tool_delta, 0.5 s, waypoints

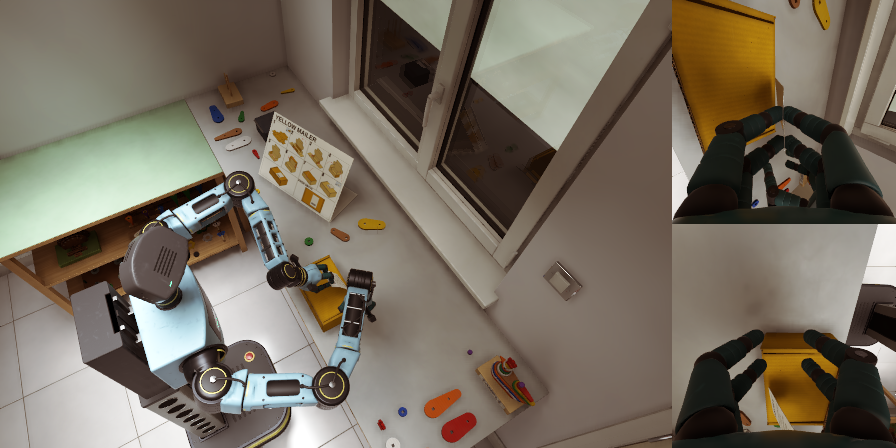R 67 1306 538, 0 100 0, -87 0 -50, 40, tips 19 -29 131, 19 28 131, -19 28 131, -19 -28 131. L -31 1257 634, 58 74 34, 64 -67 37, 0, tips 18 4 130, 19 -7 130, -19 -5 129, -19 6 130. Base. Camera 2197, 0 83 56, 100 0 0

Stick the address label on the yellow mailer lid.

R500500500500500500501i500500500m500500500r500500500 L502457525500498502500t500489494i500513493m500513493r500485492 B500500500
